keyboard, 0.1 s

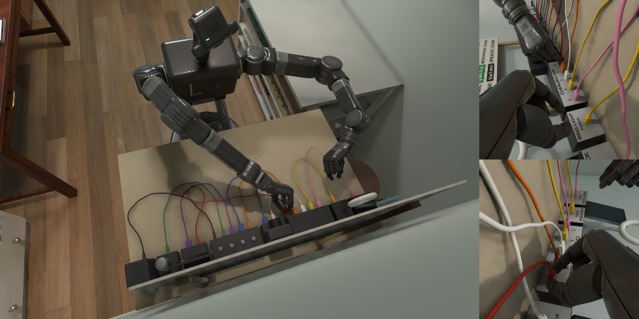R 234 960 248, 29 61 -74, 95 -9 30, 2, tips 17 35 124, 17 60 127, 7 45 62, -10 43 56, -22 42 51. L 422 898 365, 23 63 -74, 96 0 29, 5, tips 15 -32 124, 15 -62 126, 7 -44 74, -10 -40 66, -21 -39 59. Base. Camera 997, 5 90 43, 100 -6 0

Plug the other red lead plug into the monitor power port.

R> r1 s3 q1 j1 x2 index 0 -1 -1
